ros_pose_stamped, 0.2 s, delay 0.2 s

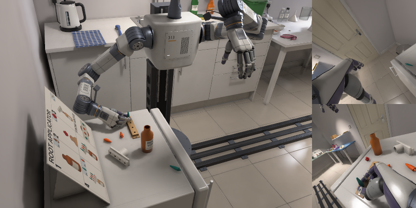R 351 -353 874, -22 84 -50, 97 26 1, 6, tips 17 31 124, 16 59 125, 7 44 66, -10 42 59, -21 41 54. L 625 -17 1226, 0 0 -100, -100 0 0, 96, tips 15 12 123, 21 -106 124, 4 -106 125, -13 -107 122, -28 -104 102. Base. Camera 1301 -581 1638, -76 30 -57, 35 94 3
right_pose: {position: {x: 0.3510, y: -0.3533, z: 0.8745}, orientation: {x: -0.525, y: -0.689, z: -0.306, w: 0.395}}
right_gripper: {position: 0.0059}
right_thumb: {thumb_x: 0.0168, thumb_y: 0.0307, thumb_z: 0.1242}
right_index: {index_x: 0.0163, index_y: 0.0594, index_z: 0.1255}
right_middle: {middle_x: 0.0067, middle_y: 0.0438, middle_z: 0.0662}
right_ring: {ring_x: -0.0098, ring_y: 0.0422, ring_z: 0.0591}
right_little: {little_x: -0.0215, little_y: 0.0407, little_z: 0.0537}
left_pose: {position: {x: 0.6247, y: -0.0168, z: 1.2263}, orientation: {x: 0.707, y: -0.707, z: 0.000, w: 0.000}}
left_gripper: {position: 0.0960}
left_thumb: {thumb_x: 0.0151, thumb_y: 0.0120, thumb_z: 0.1231}
left_index: {index_x: 0.0211, index_y: -0.1057, index_z: 0.1242}
left_middle: {middle_x: 0.0040, middle_y: -0.1062, middle_z: 0.1253}
left_ring: {ring_x: -0.0125, ring_y: -0.1069, ring_z: 0.1215}
left_little: {little_x: -0.0281, little_y: -0.1044, little_z: 0.1022}
base: {forward: 0.0000, left: 0.0000, turn_left: 0.000}

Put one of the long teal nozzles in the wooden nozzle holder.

right_pose: {position: {x: 0.3527, y: -0.3587, z: 0.8824}, orientation: {x: -0.525, y: -0.689, z: -0.306, w: 0.395}}
right_gripper: {position: 0.0162}
right_thumb: {thumb_x: 0.0151, thumb_y: 0.0259, thumb_z: 0.1243}
right_index: {index_x: 0.0141, index_y: 0.0714, index_z: 0.1253}
right_middle: {middle_x: 0.0067, middle_y: 0.0424, middle_z: 0.0720}
right_ring: {ring_x: -0.0098, ring_y: 0.0415, ring_z: 0.0635}
right_little: {little_x: -0.0215, little_y: 0.0393, little_z: 0.0575}
left_pose: {position: {x: 0.6249, y: -0.0170, z: 1.2263}, orientation: {x: 0.708, y: -0.707, z: 0.000, w: 0.000}}
